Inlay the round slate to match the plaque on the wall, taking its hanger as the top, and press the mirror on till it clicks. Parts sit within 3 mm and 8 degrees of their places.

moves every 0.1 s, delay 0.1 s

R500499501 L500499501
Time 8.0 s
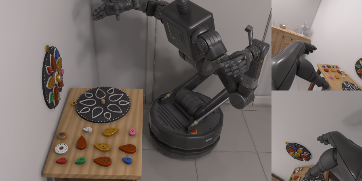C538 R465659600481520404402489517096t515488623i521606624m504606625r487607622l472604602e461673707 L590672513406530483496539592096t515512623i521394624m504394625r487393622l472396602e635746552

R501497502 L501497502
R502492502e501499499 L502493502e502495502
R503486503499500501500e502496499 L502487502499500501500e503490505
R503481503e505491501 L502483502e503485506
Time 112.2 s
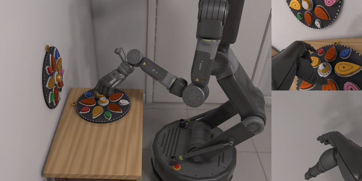C538 R462597621420519444441489580096t515488623i521606624m504606625r487607622l472604602e549623690 L464719522469595501572523565056t515500624i515403625m506456574r490460566l478461559e563699498

L500501497524488501500t500487500i500513500
L501502498517492502500t500486500i500513500
L501507499509496502500t500498500i500504500
L501513499t500495500i500505500m500500499r500500499e505500499
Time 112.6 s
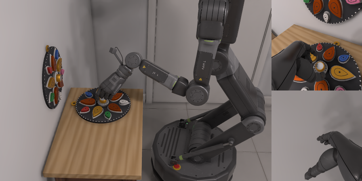C538 R462597621420519444441489580096t515488623i521606624m504606625r487607622l472604602e549623690 L464720522465590526560501580033t515485624i515419625m506456574r490460566l478461559e566700504

L500514500t500501500i500502500m501500500e503500498
L500510500t500497500i500505500e502500499
Lt500501500i500501500
L501501500t500494499i500506499m500500499l500500499
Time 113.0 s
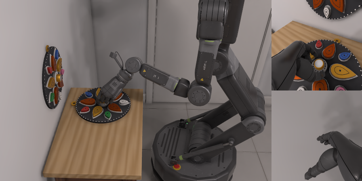C538 R462597621420519444441489580096t515488623i521606624m504606625r487607622l472604602e549623690 L464725522465590526560500580030t515484625i515423625m507456574r490460566l479461559e568701504

Lt500499500i500502500m499500500l501500500
Lt500497500i500503500
Ll500500501
Lt500496500i500504500
Lt500496500
Lt500495500i500504500
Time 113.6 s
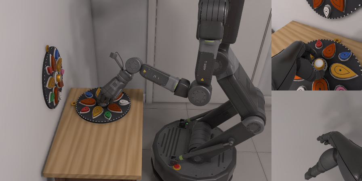C538 R463597621420519444441489580096t515488623i521606624m504606625r487607622l472604602e549623690 L464726522465590526560500580024t515481624i515426625m506456574r490460566l478461560e569701504

Lt500496500i500504500
Lt500496500i500504500
Lt500496500i500504500
Lt500499500i500501500
Lt500498499i500502499m500500499r500500499l501500498
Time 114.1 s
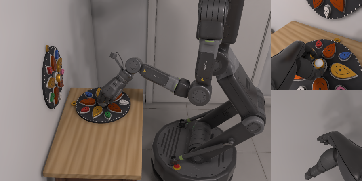C538 R463597621420519444441489580096t515488623i521606624m504606625r487607622l472604602e549623690 L464725522465590526560500580018t515476625i516430626m506456574r490460566l478461560e569701504

L500498500t500496499i500504499m500500498r500499498
L500497500m500500497l501500498
L500496500r500499498l500499498
L500496500
hold
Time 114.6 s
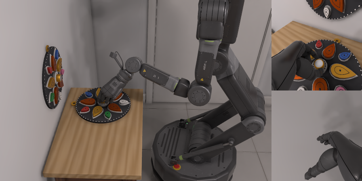C538 R462597621420519444441489580096t515488623i521606624m504606625r487607622l472604602e549623690 L464725522465590526560500580016t515475624i515431625m506456571r490459563l479460557e568701504

hold
hold
L501497500t501498500i500501500
Lt501500500i500499500
L501496500t500501500
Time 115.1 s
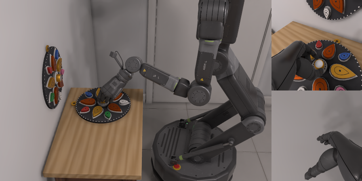C538 R462597621420519444441489580096t515488623i521606624m504606625r487607622l472604602e549623690 L464724522465590526560500580017t515475624i515431625m506456571r490459563l479460557e568701504

L501494500t500502500i500498500
L500485500t500503500i500498500
L501476499t500508500i500492500m500500502r500500502l500500501
L505474493t500513500i500487500l500500502
